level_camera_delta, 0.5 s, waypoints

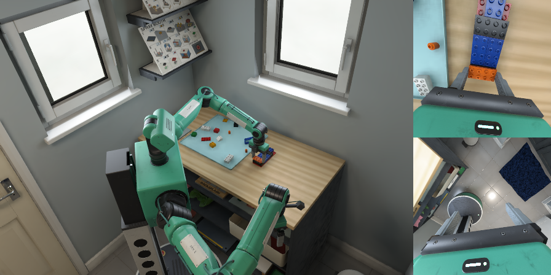R 171 1103 778, 0 100 0, 20 0 -98, 110. L 197 1328 1450, 0 100 1, 74 1 -67, 63. Base. Camera 1374, -5 62 78, 100 8 0

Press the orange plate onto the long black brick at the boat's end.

R500500500 L500510500500500500487 B500500500
